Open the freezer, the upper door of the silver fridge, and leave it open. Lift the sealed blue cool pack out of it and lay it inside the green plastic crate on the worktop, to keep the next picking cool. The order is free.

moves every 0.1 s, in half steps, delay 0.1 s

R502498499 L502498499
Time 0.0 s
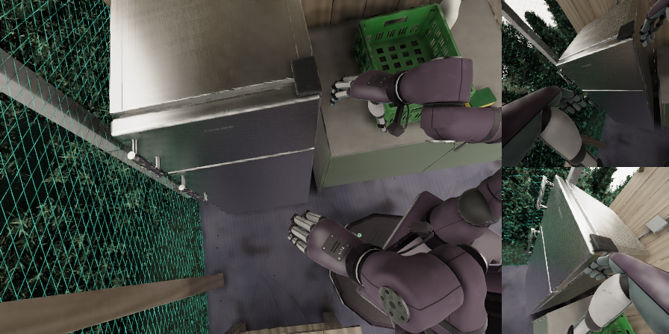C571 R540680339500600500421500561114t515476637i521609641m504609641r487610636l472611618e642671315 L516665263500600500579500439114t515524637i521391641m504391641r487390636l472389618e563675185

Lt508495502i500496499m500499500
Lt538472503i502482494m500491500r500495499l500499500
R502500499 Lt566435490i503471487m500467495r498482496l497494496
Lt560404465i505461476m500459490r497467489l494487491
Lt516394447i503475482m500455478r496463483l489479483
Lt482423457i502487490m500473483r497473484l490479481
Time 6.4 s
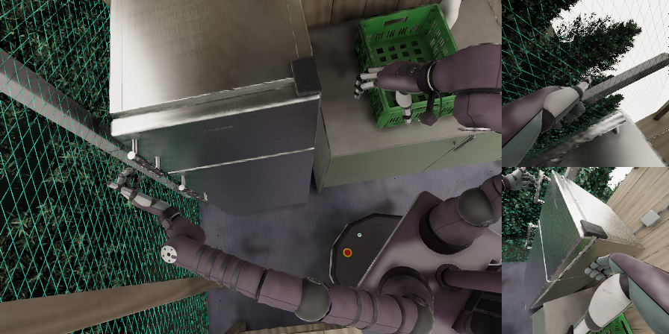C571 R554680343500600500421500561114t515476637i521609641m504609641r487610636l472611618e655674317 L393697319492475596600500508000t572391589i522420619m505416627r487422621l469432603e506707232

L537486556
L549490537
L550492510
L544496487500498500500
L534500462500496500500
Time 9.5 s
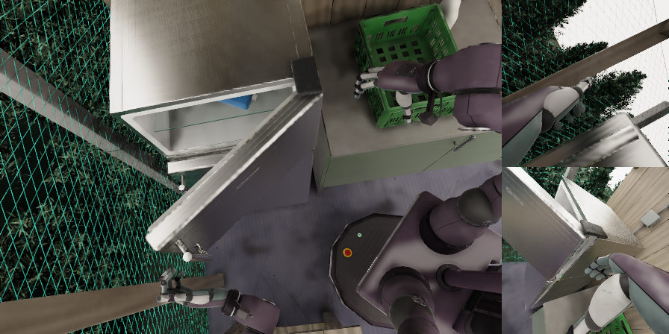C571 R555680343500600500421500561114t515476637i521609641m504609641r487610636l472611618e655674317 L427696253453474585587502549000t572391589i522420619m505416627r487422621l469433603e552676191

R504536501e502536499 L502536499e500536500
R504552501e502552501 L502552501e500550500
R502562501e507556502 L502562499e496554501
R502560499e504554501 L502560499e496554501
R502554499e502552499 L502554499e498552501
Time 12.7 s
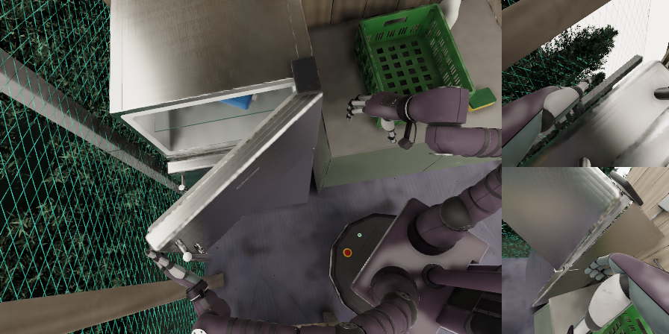C571 R554713343500600500421500561114t515476637i521609641m504609641r487610636l472611618e655706317 L417714272507486599598521496000t572391589i522420619m505416627r487422621l469433603e526718206

L515460519502544516500
L526462514506544515500
L537462501510542516500
L548464486515542517500
L556464463517538518500
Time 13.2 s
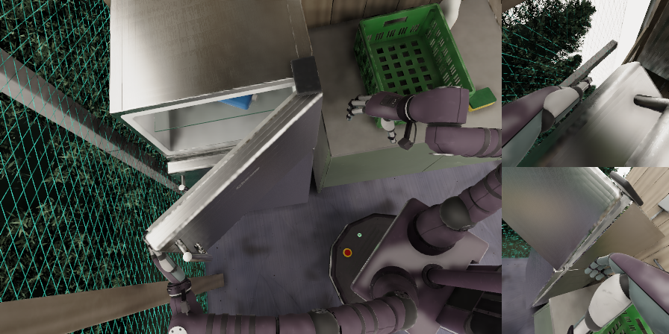C571 R554713343500600500421500561114t515476637i521609641m504609641r487610636l472611618e655706317 L421706275540488591588532465000t572391589i522420619m505416627r487422621l469433603e511731211

L562466445519536518500
L571462432521536517500
L579460430521536517500t501502502
L583460439521536517500t502502502
L589462452521538517500t502502502i500501500
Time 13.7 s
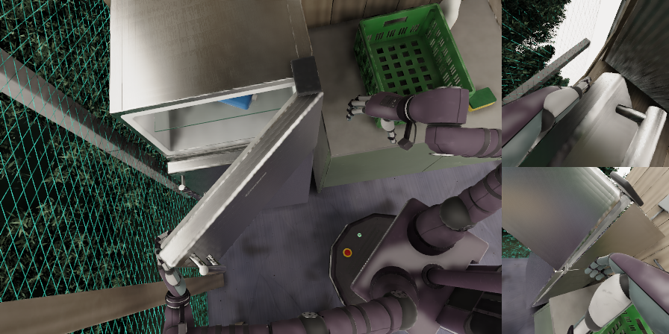C571 R554713343500600500421500561114t515476637i521609641m504609641r487610636l472611618e655706317 L435699263565482574571547449000t570390588i522420619m505416627r487422621l469433603e506737207

L595468477521540517500
L602474502517542518500
L611478523509540518500e531458517
L622480532500534516500e552438516
L634480529485518514500
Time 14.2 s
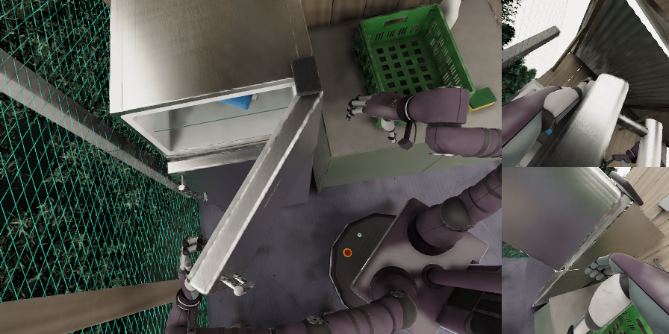C571 R554713343500600500421500561114t515476637i521609641m504609641r487610636l472611618e655706317 L453693257583482552551562440000t572392590i522420619m505416627r487422621l469433603e509733206

L641482519474502511500t499499499
L644482512465490509500
L645484510463486508500
L643486510463486508500
L643488508465490507500
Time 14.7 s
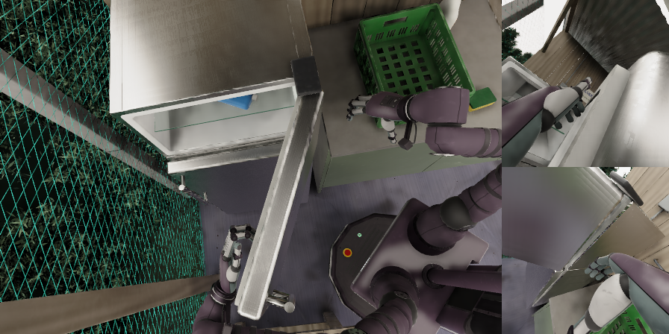C571 R555713343500600500421500561114t515476637i521609641m504609641r487610636l472611618e655706317 L485689261588496548542554427000t571391589i522420619m505416627r487422621l469433603e534713200

L644488512469496508500
L641490519473502509500i501500501
L639490534476506512500
L634492548481508513500
L626492564484508517500
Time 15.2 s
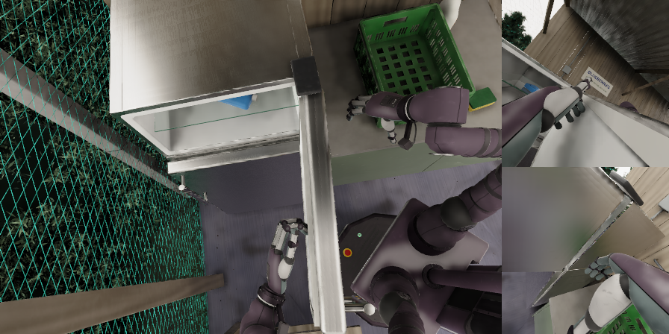C571 R554713343500600500421500561114t515476637i521609641m504609641r487610636l472611618e655706317 L514688265586512550542539418000t571391589i523420619m505416626r487422621l469433603e561706190

L616494579487508520500
L600496590489506521500i499500500m500499502
L580498593493502522500
L530500591494490526500
L480504590495480530500m500498502
